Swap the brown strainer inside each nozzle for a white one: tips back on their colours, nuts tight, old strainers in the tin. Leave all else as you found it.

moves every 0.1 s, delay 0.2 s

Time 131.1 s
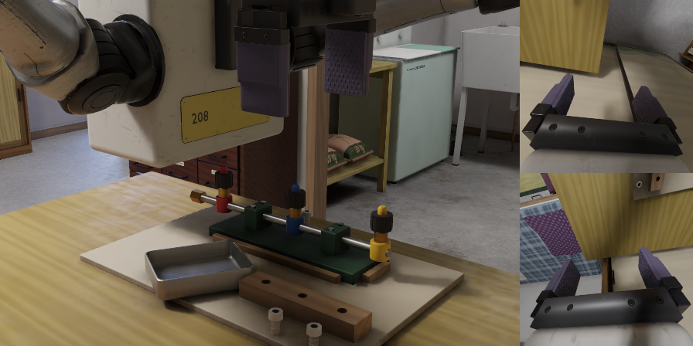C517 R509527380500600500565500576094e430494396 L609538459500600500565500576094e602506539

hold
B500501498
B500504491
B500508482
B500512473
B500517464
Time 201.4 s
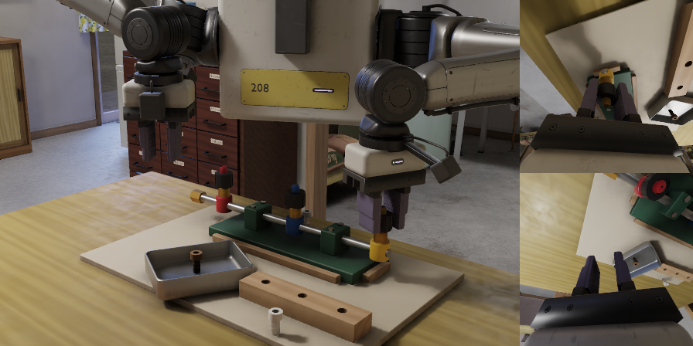C517 R464570493500600500599500487026e401495537 L541585463500600500405500469028e620530483

L500500500500555500500
L500500500500555500500
L500500500500555500500e500498500
L500500500500555500500
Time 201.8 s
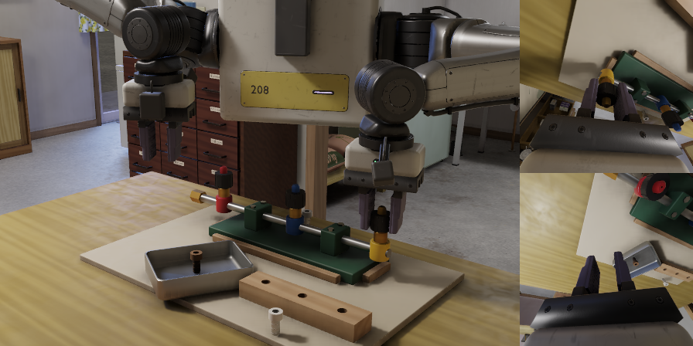C517 R464570493500600500599500487026e401495538 L541585463500600500412500548028e620530483

L500500500500555500500
L500500500500555500500
L500500500500555500500e500499500
L500500500500555500500
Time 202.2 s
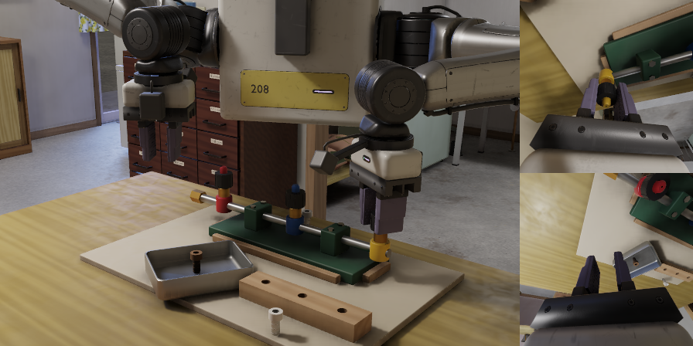C517 R464570493500600500599500487026e401495538 L541585463500600500475500597028e620531483

L500500500500555500500
L500500500500555500500
L500500500500555500500e500498500
L500500500500555500500
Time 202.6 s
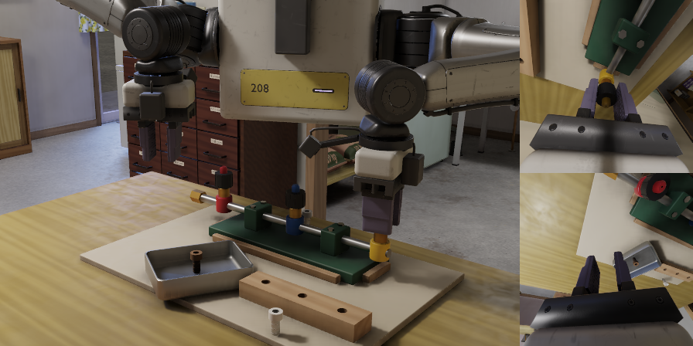C517 R464570493500600500599500487026e401495537 L541585463500600500554500584028e620531483

L500500500500555500500
L500500500500555500500
L500500500500555500500
L500500500500552500500e499497500
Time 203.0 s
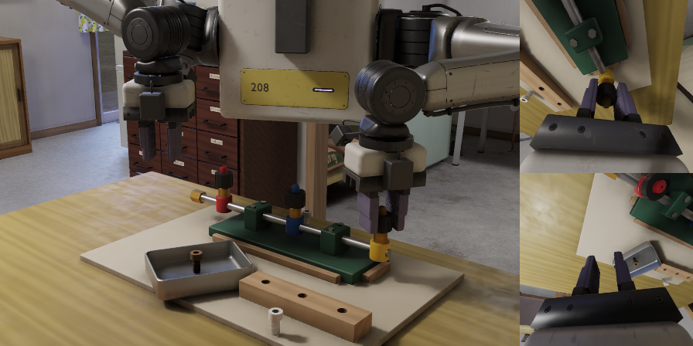C517 R464570493500600500599500487026e401495537 L541585463500600500598500518028e620531483

L500500501500538500500
L500500500500519500500
hold
hold
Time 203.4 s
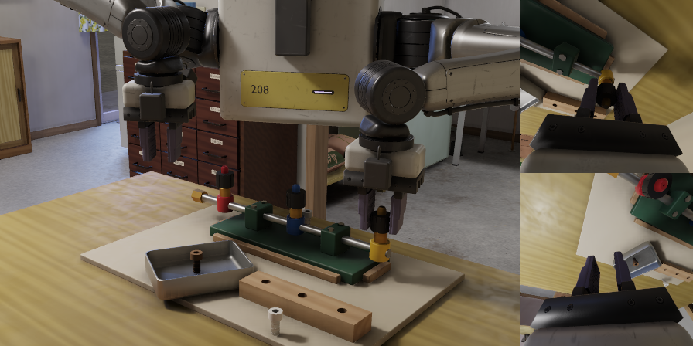C517 R464570494500600500599500487026e401495538 L541585463500600500590500456028e620531483

L500500500499503500514
hold
hold
L500500500500502500500
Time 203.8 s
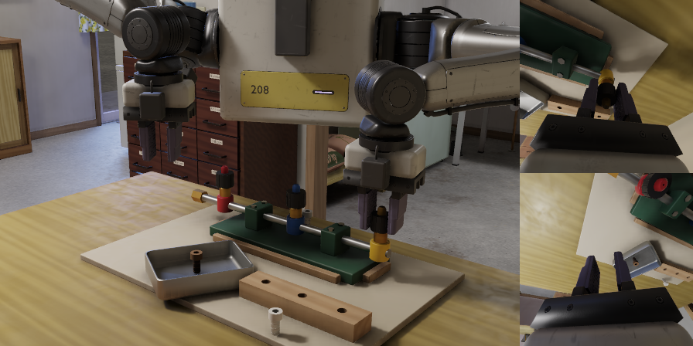C517 R464570493500600500599500487026e401495538 L541585463500600500588500452028e620531483

hold
hold
hold
hold
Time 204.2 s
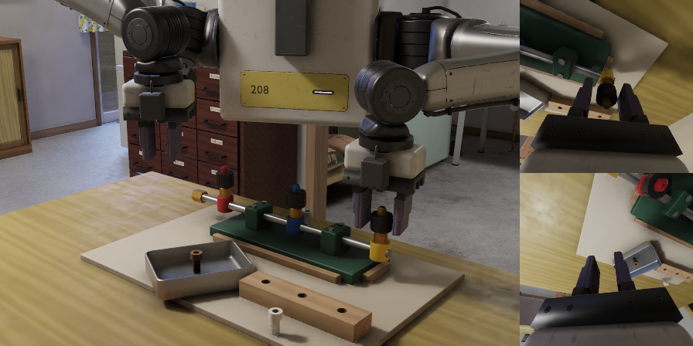C517 R464570493500600500599500487026e401495538 L541585463500600500587500451042e620531483

L500495500
L500489500
L500481500
L498476502500501500500
L489477508500507500500
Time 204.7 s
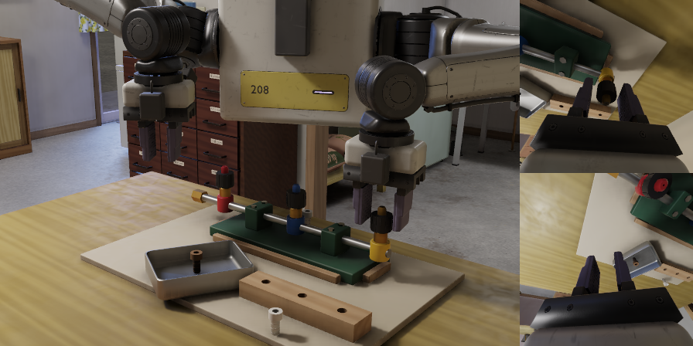C517 R464570493500600500599500487026e401495538 L541583462500600500587500450042e620530483

L480483517500514500500
L472489523500517500500
L468493526500519500500
L467495528500520500500
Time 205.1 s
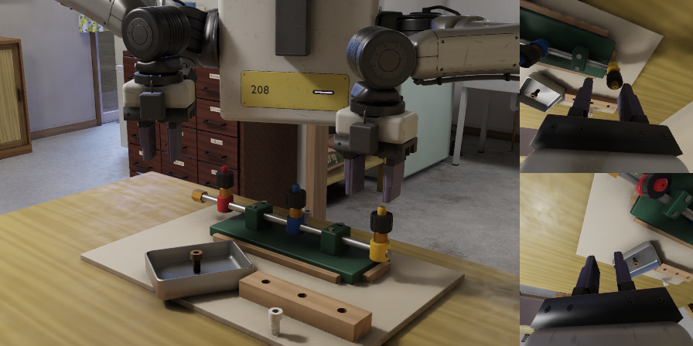C517 R464570493500600500599500487026e401495538 L536574466500600500581500442042e617526482

L467496528500519500500e469492490
L468499527501519500500
L470502525501518500500
L479507518500512500500
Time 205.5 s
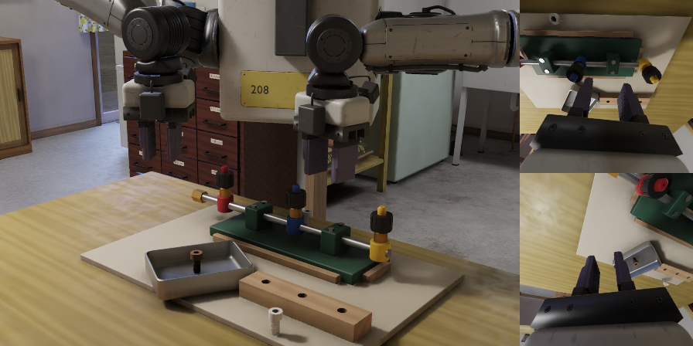C517 R464570493500600500599500487026e401495538 L523572478500600499561500421042e604523478

L490510509500506500500
L497508503500503501500
hold
L500500499500500500500
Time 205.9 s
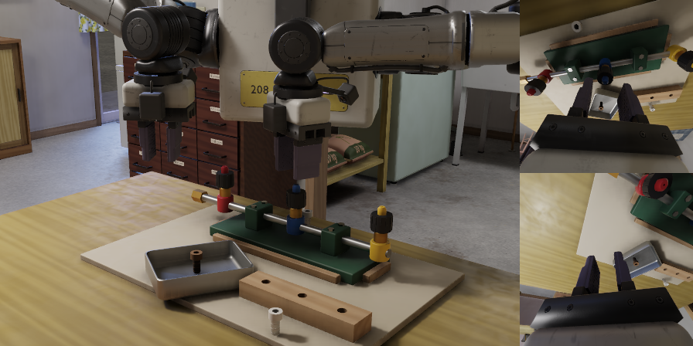C517 R464570493500600500599500487026e401495538 L513574486500600500545500411042e594524475

hold
hold
hold
hold
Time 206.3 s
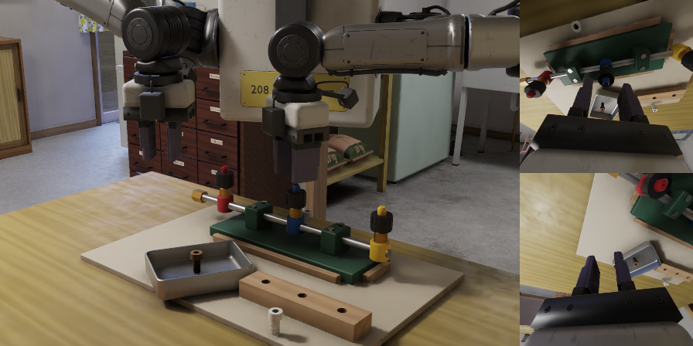C517 R464570493500600500599500487026e401495538 L513575486500600500544500410042e594524475

L501506501500504500500
L501512502500509500500
L501518501500514500500
L500520500500516500500
L500518500500514500500
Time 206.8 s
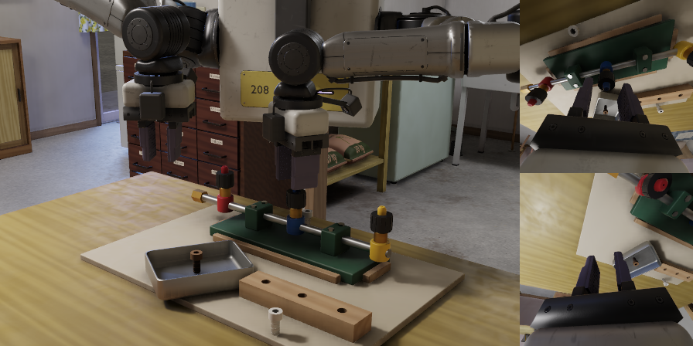C517 R464570494500600500599500487026e401495538 L513578486500600500536500407042e594526475

L500514500500511500500
L500508500500506500500
L500503500500502500500
hold
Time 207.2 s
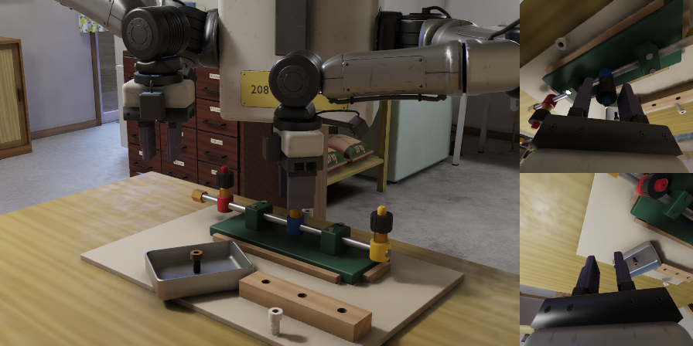C517 R464570493500600500599500487026e401495538 L514585486500600500518500402042e594531474

L500499500500500500460
L500499500500500500460
L500500500500500500460
hold
L500500500500500500465
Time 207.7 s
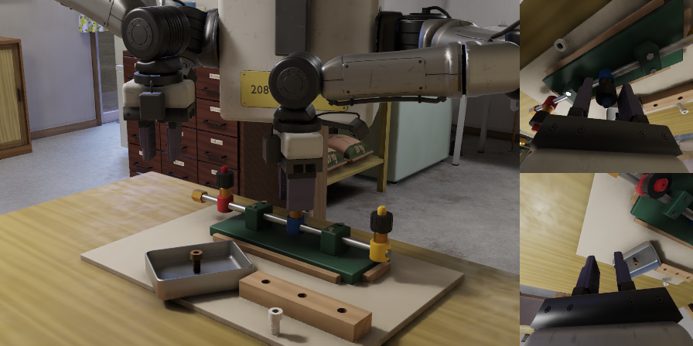C517 R464570493500600500599500487026e401495538 L513585486500600500517500401042e594531474

hold
hold
hold
hold
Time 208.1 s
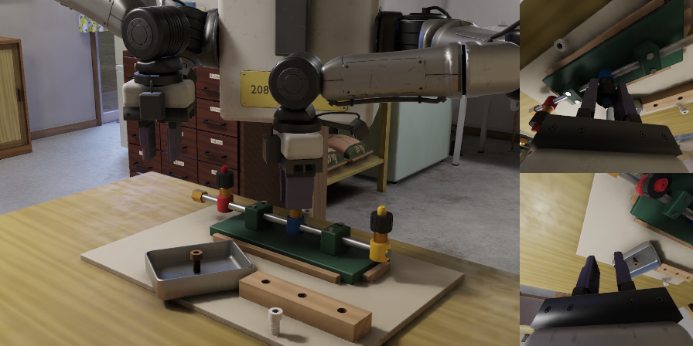C517 R464570493500600500599500487026e401495538 L514586486500600500517500401027e594531474

hold
L500500500500478500500
L500500500500455500500e500497500
L500500500500446500500
L500500500500447500500
L500500500500447500500
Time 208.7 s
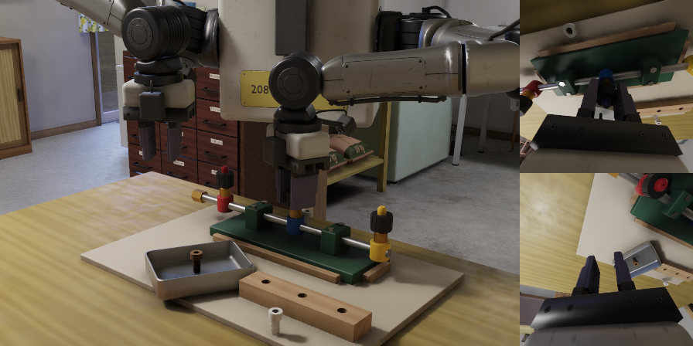C517 R464570493500600500599500487026e401495538 L514585486500600500556500417027e594531474

L500500500500446500500
L500500500500446500500e500497500
L500500500500446500500
L500500500500447500500
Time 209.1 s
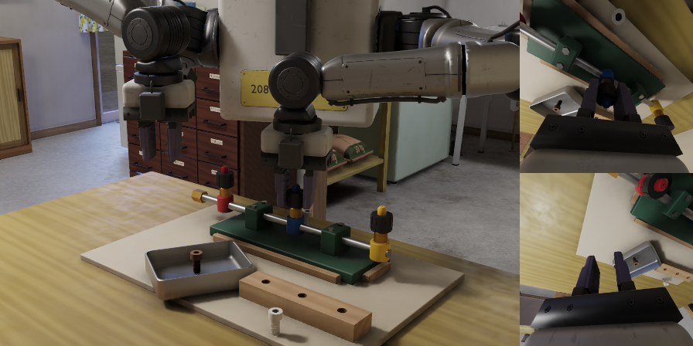C517 R464570493500600500599500487026e401495538 L514585486500600500598500482027e594531474

L500500500500447500500
L500500500500446500500
L500500500500446500500e500498500
L500500500500446500500
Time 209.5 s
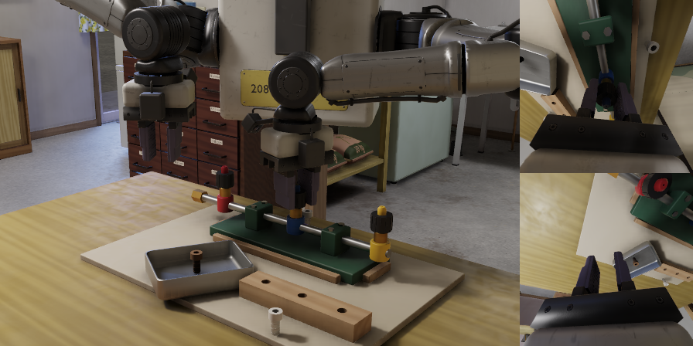C517 R464570493500600500599500487026e401495538 L514585486500600500582500558027e594531474

L500500500500447500500
L500500500500447500500
L500500500500446500500e501498500
L500500500500446500500
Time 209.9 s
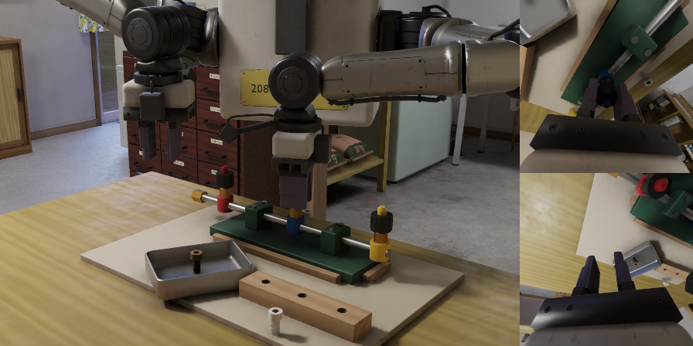C517 R464570493500600500599500487026e401495538 L514585486500600500516500599027e594531474

L500500500500447500500
L500500500500446500500
L500500500500446500500e501499500
L500500500500447500500
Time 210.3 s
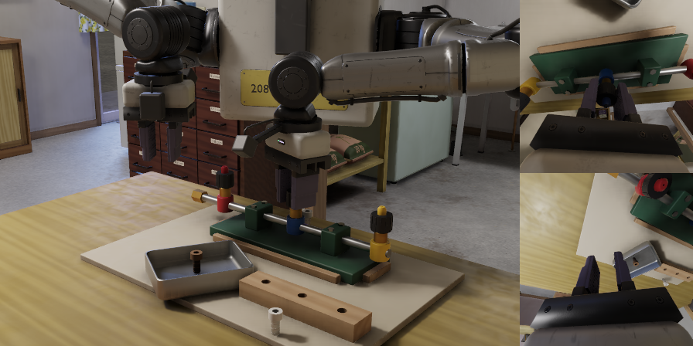C517 R464570493500600500599500487026e401495538 L514585486500600500440500580027e594531474

L500500500500447500500
L500500500500446500500e501498500
L500500500500446500500
L500500500500446500500
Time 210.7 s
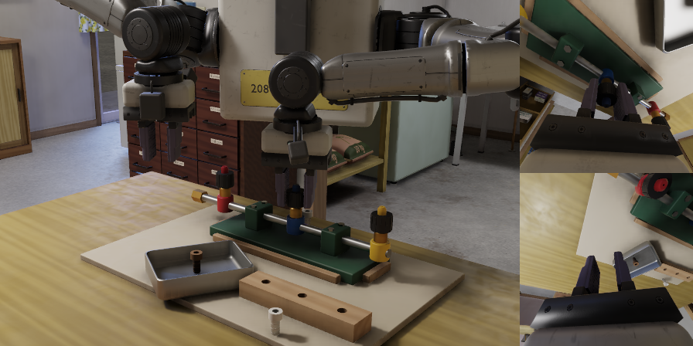C517 R464570493500600500599500487026e401495538 L514585486500600500401500513027e594531474

L500500500500447500500
L500500500500447500500e500499500
L500500500500450500510
L500500500500468500500
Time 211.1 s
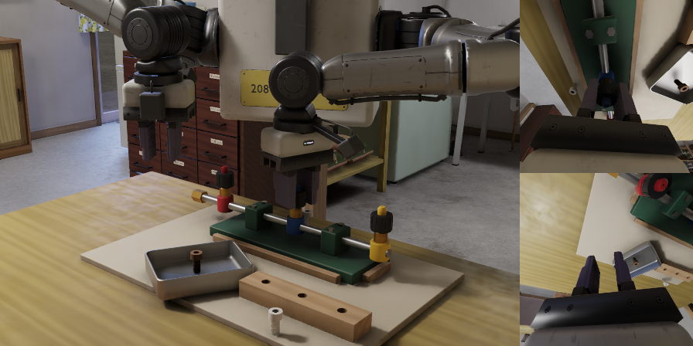C517 R464570493500600500599500487026e401495538 L514585486500600500421500438027e594531474

hold
hold
L500500500500500500500
hold
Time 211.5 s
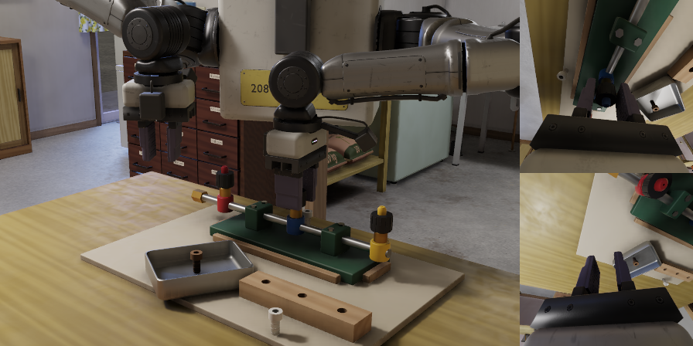C517 R464570493500600500599500487026e401495537 L514585486500600500450500413038e594530474

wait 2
L500499500500522500500
L500499500500544500500e501499500
L500500500500552500500
L500500500500552500500
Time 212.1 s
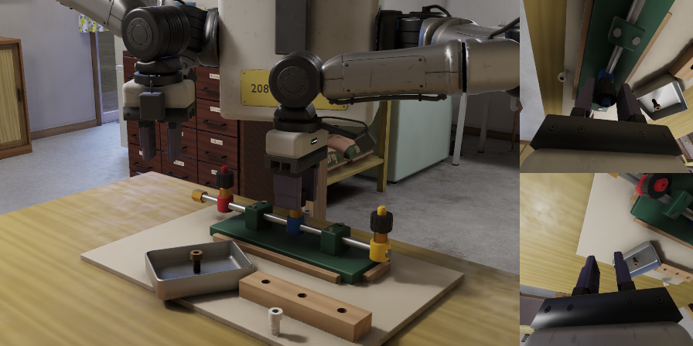C517 R464570493500600500599500487026e401495538 L513585486500600500440500420037e594530474

L500500500500552500500e500499500
L500500500500552500500
L500500500500552500500
L500500500500553500500
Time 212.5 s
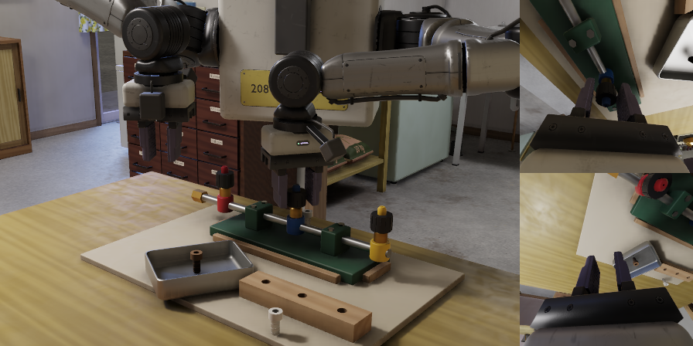C517 R464570494500600500599500487026e401495538 L514585486500600500401500485037e594530474

L500500500500553500500e500498500
L500500500500552500500
L500500500500552500500
L500500500500552500500
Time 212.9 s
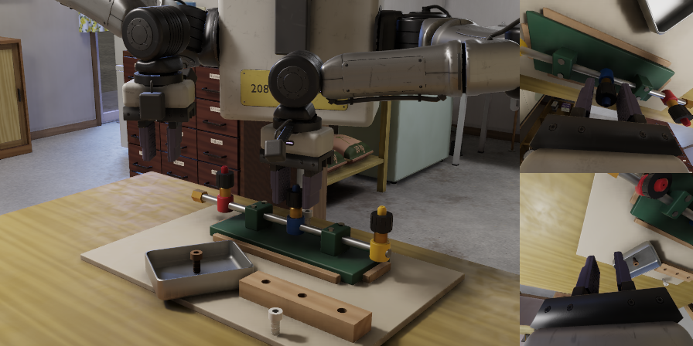C517 R464570493500600500599500487026e401495538 L514585486500600500419500559037e594530474

L500500500500552500500
L500500500500553500500e500498500
L500500500500553500500
L500500500500552500500
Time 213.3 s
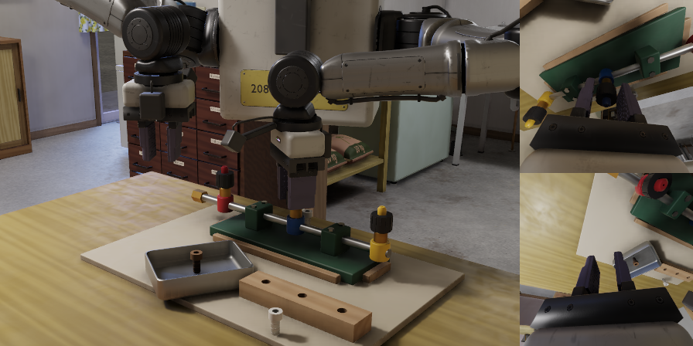C517 R464570493500600500599500487026e401495538 L513585486500600500484500599037e594531474

L500500500500552500500
L500500500500552500500e501499500
L500500500500552500500
L500500500500552500500
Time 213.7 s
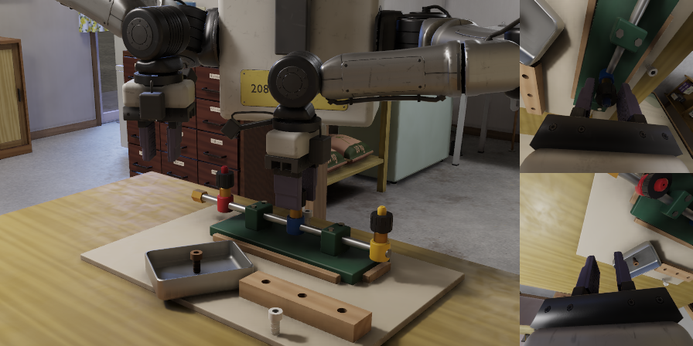C517 R464570493500600500599500487026e401495538 L513585486500600500558500581037e594531474

L500500500500552500500
L500500500500553500500e502497500
L500500500500553500500
L500500500500552500500
